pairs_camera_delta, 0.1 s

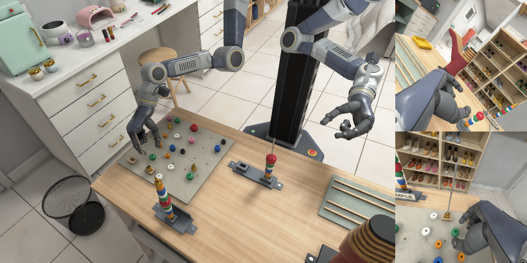R -153 52 810, 31 85 43, -80 48 -36, 20, tips 15 22 124, 15 72 125, 6 43 75, -10 40 66, -21 39 60. L 345 -9 641, -91 41 -4, -32 -65 68, 21, tips 15 -21 125, 15 -72 125, 6 -44 74, -10 -40 66, -22 -39 60. Base. Camera 652, -9 -70 -71

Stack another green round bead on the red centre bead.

R: position x=+0 y=+0 z=+0 rotation rx=+0.0 ry=+0.0 rz=+0.1 grip=+1 thumb thumb_x=+0 thumb_y=+0 thumb_z=+0 index index_x=+0 index_y=+0 index_z=+0 middle middle_x=+0 middle_y=+0 middle_z=-1 ring ring_x=-1 ring_y=+0 ring_z=+0 little little_x=+0 little_y=+0 little_z=+0 | L: position x=+0 y=+0 z=+0 rotation rx=+0.1 ry=+0.0 rz=+0.0 grip=+1 thumb thumb_x=+0 thumb_y=+0 thumb_z=+0 index index_x=+0 index_y=+0 index_z=+0 middle middle_x=+0 middle_y=+0 middle_z=-1 little little_x=+0 little_y=+0 little_z=+0 | base forward=+0 left=+0 turn_left=+0.0
